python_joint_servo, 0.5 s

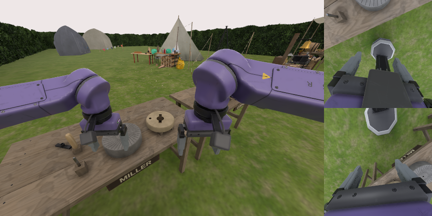R joints 151 40 72 112 100 118 -153, 340 -117 346, 0 0 -100, 0 100 0, 94. L joints 153 44 58 112 98 111 -160, 391 163 306, 0 0 -100, 0 -100 0, 94. Torso joints 677. Base. Camera 140 -4 614, 85 -3 -53, -4 -100 0
right.servo_j([2.641, 0.706, 1.251, 1.962, 1.753, 2.063, -2.667])
right.gripper.move(0.094)
left.servo_j([2.670, 0.766, 1.015, 1.959, 1.718, 1.942, -2.795])
left.gripper.move(0.094)
torso.move(0.677)
base.move(0.000, 0.000, 0.000)

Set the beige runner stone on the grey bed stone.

right.servo_j([2.632, 0.696, 1.247, 1.950, 1.751, 2.059, -2.672])
left.servo_j([2.664, 0.765, 1.010, 1.951, 1.716, 1.940, -2.802])
base.move(0.046, 0.000, 0.022)
